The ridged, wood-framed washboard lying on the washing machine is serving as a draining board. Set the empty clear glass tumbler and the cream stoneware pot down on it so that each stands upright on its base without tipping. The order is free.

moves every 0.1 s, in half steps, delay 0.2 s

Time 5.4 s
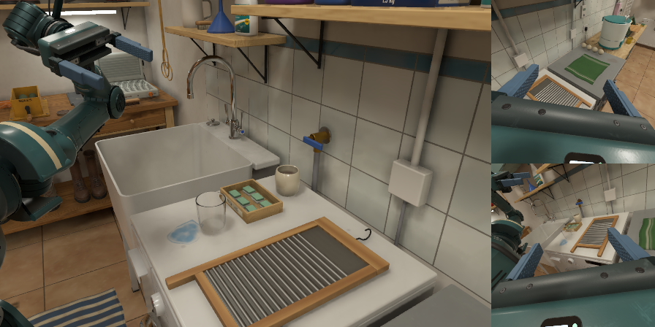C525 R443562301544508590588515456110e387625240 L453523398588529462455519413110e409557475

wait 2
L504502500500498502500
L512506503500496504500
L518510505500496506500
L526516507500494508500e494498500
L532520509500490510500e484496503
L534524512497488512500e484494501
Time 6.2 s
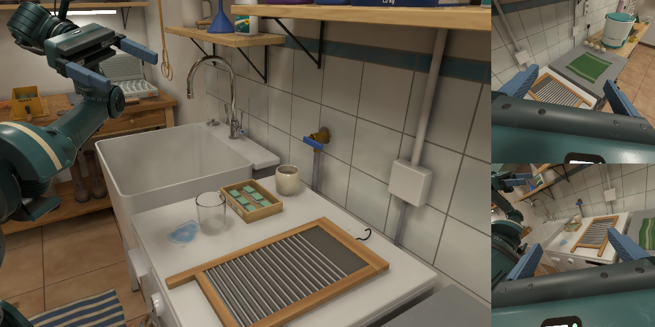C525 R443562301544508590588515456110e387625241 L457526399588533465457517411110e408557475

L541532516497486514500e486496501
L545538522499486516500e484496501
L547546526499482518500e480492501
L547552530497480518500e478494501
L546560536497480518500e474498501
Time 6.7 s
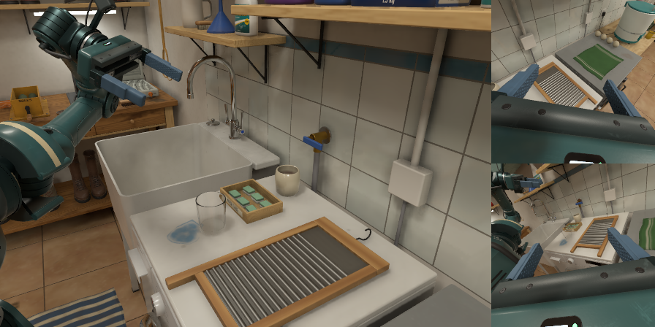C525 R443562301544508590588515456110e387625240 L468535404586545476468511406110e404555475

L544566544497478520500e474498501
L542572550499478520500
L536578554499476522500
L527584557497476522500e474500499
L521588559497476520500e474504499
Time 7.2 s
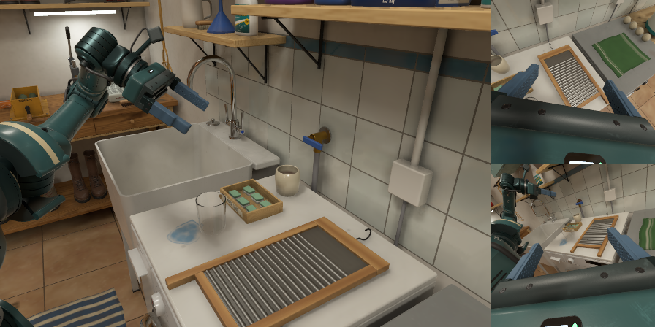C525 R443562301544508590588515456110e387625240 L480554416579560492486505401110e396554475

L513592561497476520500e472506499
L503594560497476522500e472504499
L495592560497478522500e472506499
L489590556497478520500e472504499
L484588551497480518500e474506497
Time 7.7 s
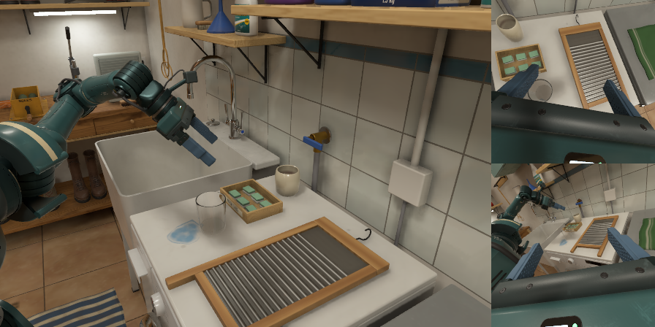C525 R443562301544508590588515456110e387625240 L482579432566575505507501400110e389556475

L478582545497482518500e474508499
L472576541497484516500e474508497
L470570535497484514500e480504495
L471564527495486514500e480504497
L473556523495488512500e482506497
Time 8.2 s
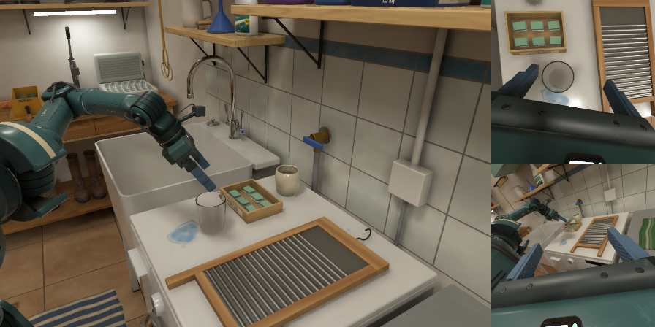C525 R443562301544508590588515456110e387625240 L476601444552584513524500403110e382557474

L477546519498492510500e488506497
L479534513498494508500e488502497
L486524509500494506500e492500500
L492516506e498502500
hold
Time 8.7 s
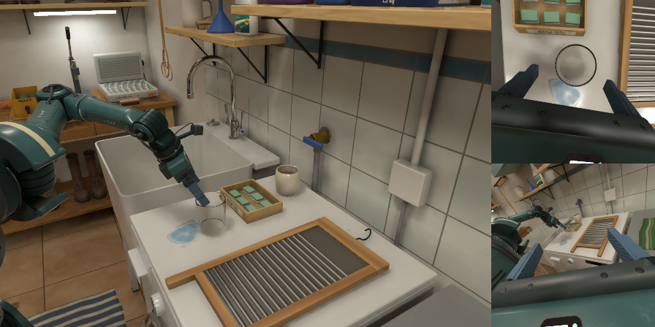C525 R443562301544508590588515456110e387625240 L470613449544589514531500405110e378558474

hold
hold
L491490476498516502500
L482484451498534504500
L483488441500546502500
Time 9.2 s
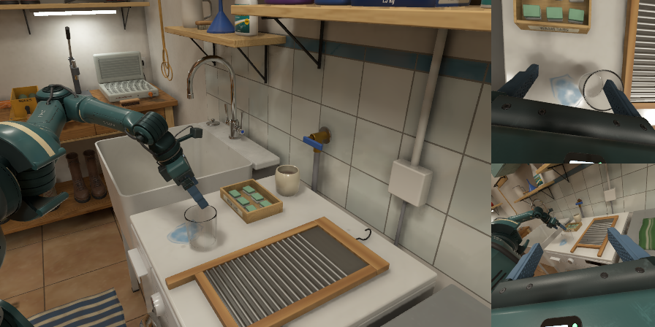C525 R443562301544508590588515456110e387625240 L469613447543589512527500404110e377558473

L493504446500550502500
L510536460500546504500
L525564477500536504500e539508512
L533572489498522502500e550512510
L530564495
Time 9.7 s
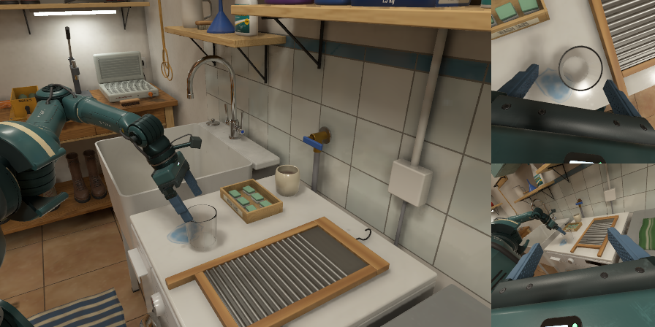C525 R443562300544508590588515456110e387625240 L469619435542591495487500401110e381559474

L524550497
L518538497502498500460
L510522498502498500460
L504506500500500500460
L500500500500500500460
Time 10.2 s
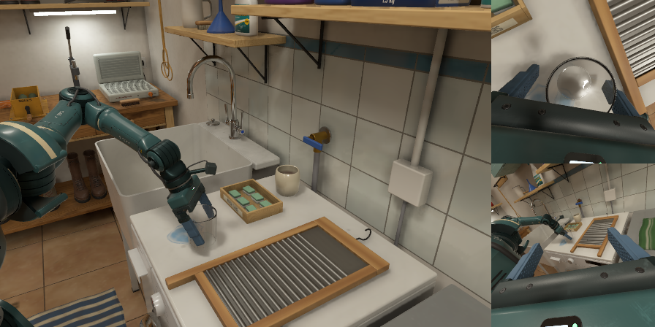C525 R443562301544508590588515456110e387625240 L475632434541591493484500401099e391560476

L498498502500500500460
L498500500500500500460
L500500500500500500490
L500500498500500500490
L500496500498500500490
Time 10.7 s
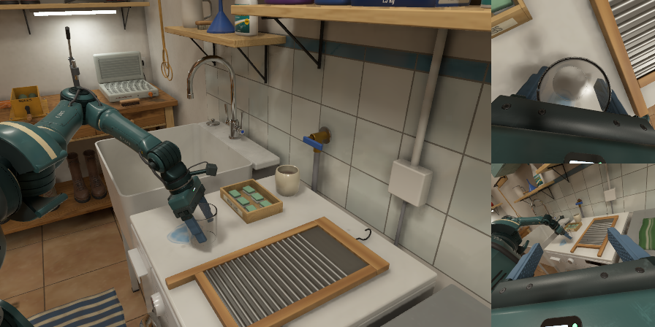C525 R443562301544508590588515456110e387625240 L475632434541591493483500401079e391560476

L500480500
L500460500
L500448498
L498446500
L498464500
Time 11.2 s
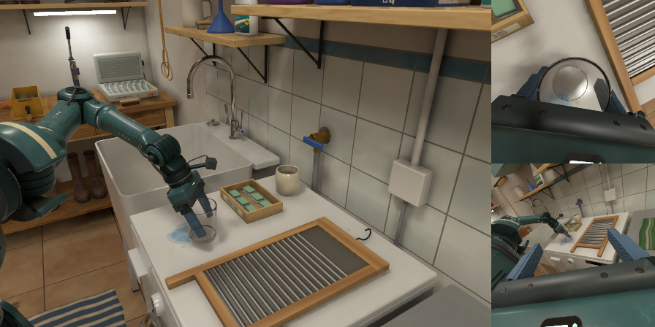C525 R443562301544508590588515456110e387625240 L475625434541591492484499401079e388560476

hold
hold
hold
L518492491500498500500e526512503
L539486480e556518505
L559486471502496500500
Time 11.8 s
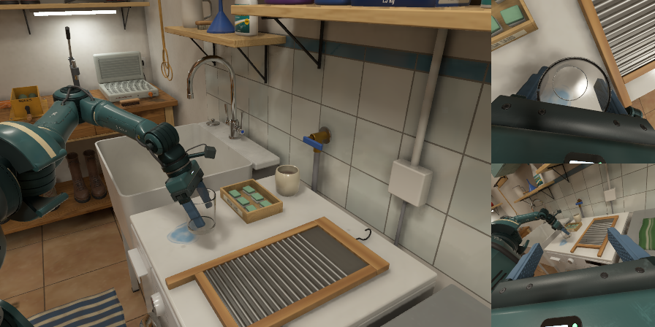C525 R443562301544508590588515456110e387625240 L475620434541591493484499401079e389561476

L570490465502492498500
L580492458500490498500
L586494456500490500500
L588496454500490500500
L588498452500490498500
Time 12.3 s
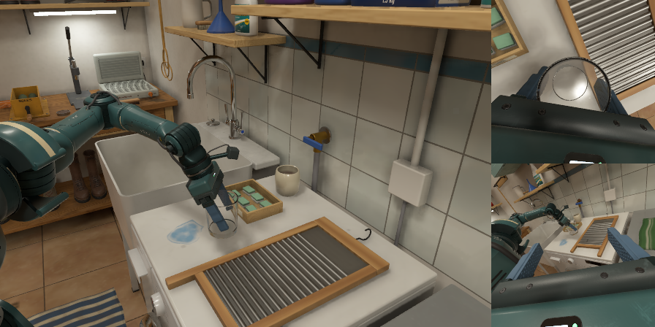C525 R443562301544508590588515455110e387625240 L493618425542591496490500401079e415566475

L588498454500490498500
L588496454500490498500
L586498454500490498500e589508446
L582502456500492498500e579504444
L572512465500494498500e560510451
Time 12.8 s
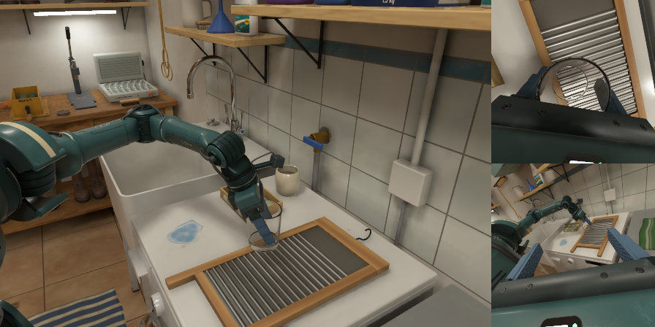C525 R443562301544508590588515455110e387625240 L518618412542591500500500400079e442571463

L553526474500496500500
L531532485
L512530495
L502518500500500498500
hold
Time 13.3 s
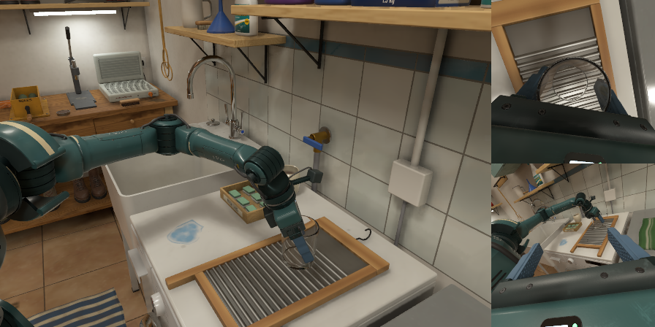C525 R443562300544508590588515455110e387625241 L532624404542591502504500400079e453574453

hold
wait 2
L498500500
L498504500
L500508500
L500508500
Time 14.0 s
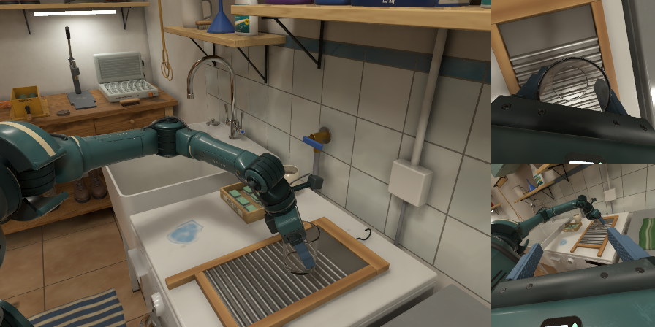C525 R443562301544508590588515456110e387625241 L532626404543590502504500400079e452575454

L500506500
L500506500
L500510500
L500498500
hold
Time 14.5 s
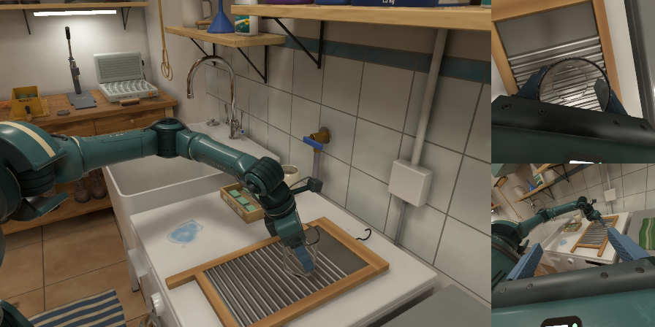C525 R442562300544508590588515456110e387625241 L532628404543590502504501400079e452575454

hold
hold
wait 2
L500500500500500500518
hold
hold
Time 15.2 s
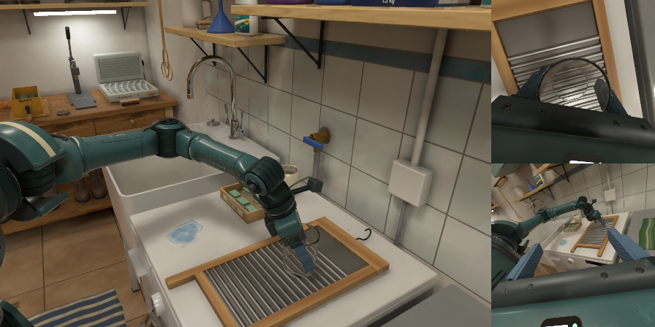C525 R443562301544508590588515456110e387625241 L532628404543590502504500400079e452575454

hold
hold
hold
L496490500500500500513
L492466500
L486438503500498500500
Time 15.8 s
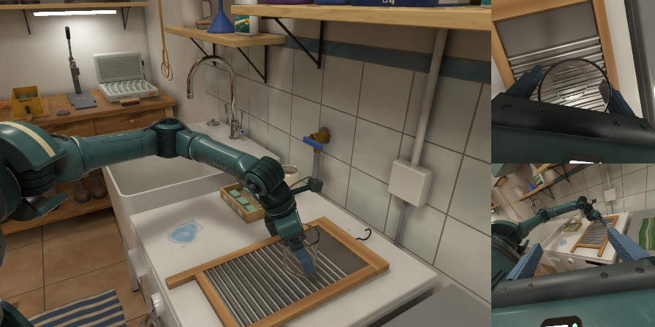C525 R443562301544508590588515456110e387625241 L532627404543590502504500400097e452575454

L479418511502496498500
L479418529502492496500
L479436559502486496500
L484460585502482494500
L489484602502482494500
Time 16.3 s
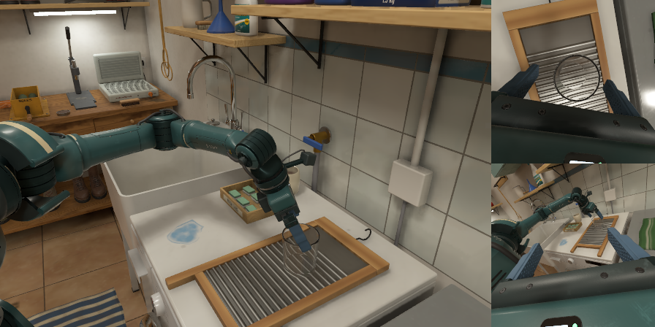C525 R443562300544508590588515456110e387625241 L528609409545589505509501400110e447570459

L493502606502480492500
L495508608502478492500
L495508606502478492500
L495508608502478492500
L493508608502478490500
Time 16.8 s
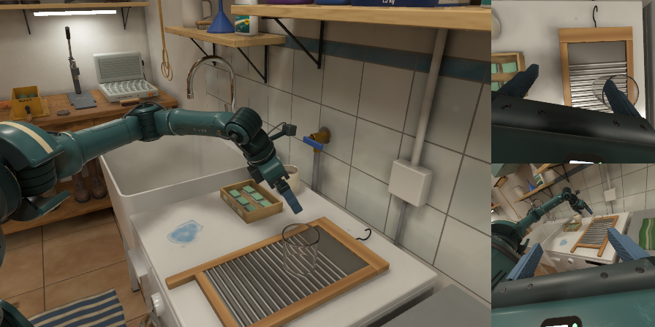C525 R443562301544508590588515456110e387625241 L525607437549586515527502404110e433568468

L493508608502478490500
L493508606504478492500
L493508608504478492500
L495510604502480492500
L497512600502482492500
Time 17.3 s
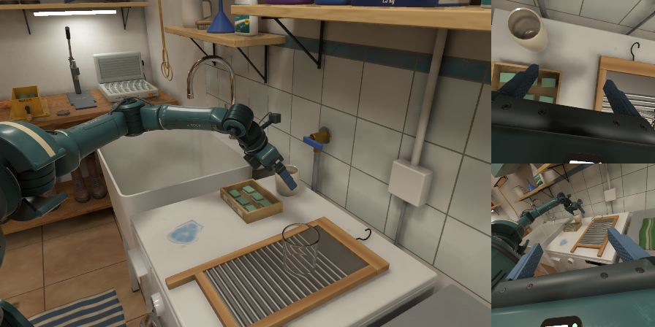C525 R443562301544508590588515456110e387625241 L524609466551581528546502411110e422567473

L502516588502486494500
L507522564502490496500
L510522541502494498500
L507512518500496498500
hold
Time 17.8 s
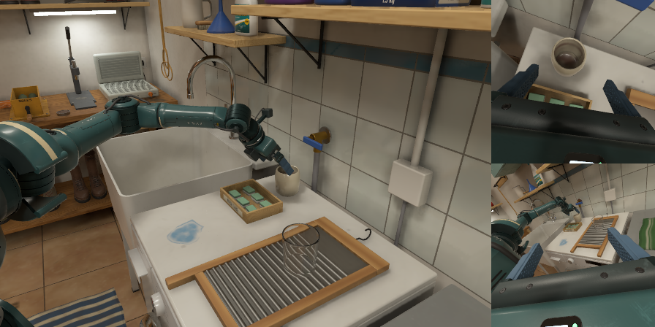C525 R443562301544508590588515456110e387625241 L524614489551578536558500418110e421567473

hold
hold
hold
L510518508500500500492
L519538517
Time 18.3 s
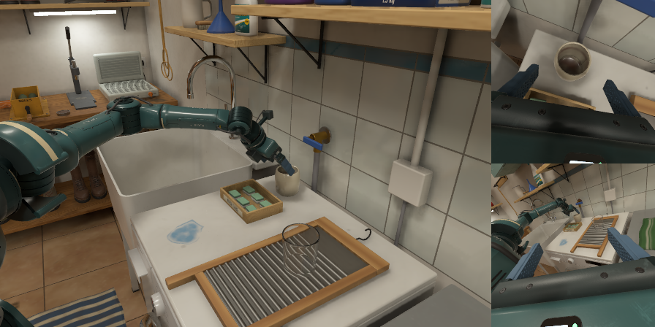C525 R443562301544508590588515456110e387625241 L525614490551578537559500419110e421567473

L527552523
L533554526
L533550524
L529544521502500498500
L523536517e531510485
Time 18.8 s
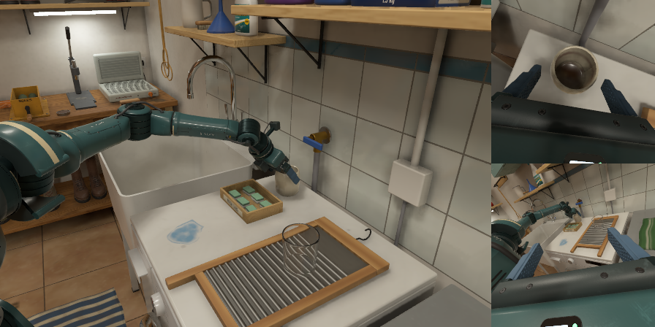C525 R443562301544508590588515456110e387625241 L532627496551578537559500419102e430571470

L517526513e527506487
L512512507e514500493
Le506504496
hold
L498502502500500502460
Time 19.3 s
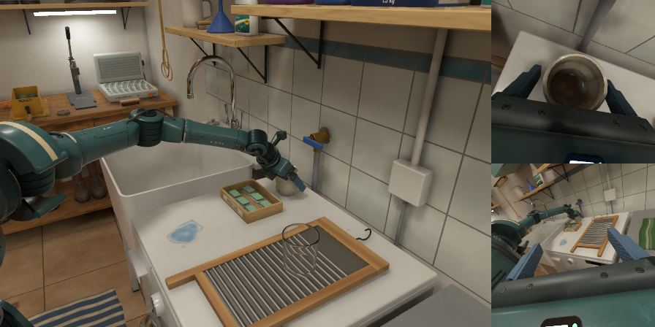C525 R443562301544508590588515456110e387625241 L536633499551577537559500419102e435573467

L500500500500500500460
L500500500500500500460
L500500500500500500460
L500500500500500500460
L500500500500500500490
